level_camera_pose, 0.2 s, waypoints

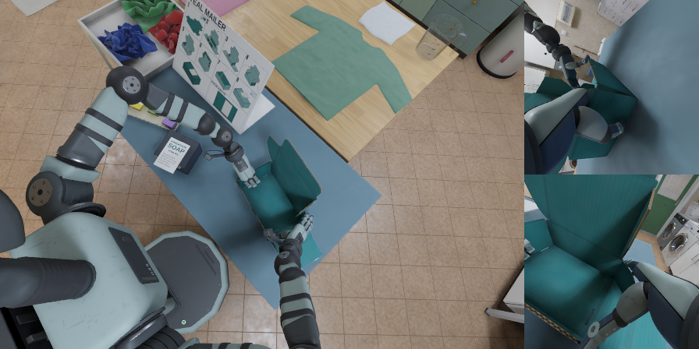R 130 901 139, -32 87 36, 85 10 52, 81, tips 14 -32 89, 17 120 82, 2 132 83, -15 121 82. L 9 936 314, 32 95 3, -46 13 88, 18, tips 14 -29 102, 18 -60 103, 4 -59 105, -11 -61 102. Base. Camera 1814, 5 94 33, 100 -6 0
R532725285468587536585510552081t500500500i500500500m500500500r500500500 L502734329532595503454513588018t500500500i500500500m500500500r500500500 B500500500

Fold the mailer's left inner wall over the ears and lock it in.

R531726285466587535584512553081t499500501i503494506m500502496 L502734328532595502455513588003t499491497i500501500
